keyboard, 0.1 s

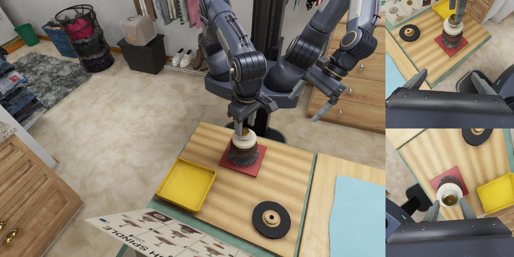R 98 571 510, 0 100 0, -75 0 -66, 50. L 298 567 575, -54 82 -18, -32 0 95, 110. Base. Camera 752, -9 74 67, 99 12 0

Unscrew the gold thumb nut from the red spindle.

R> f4 x6
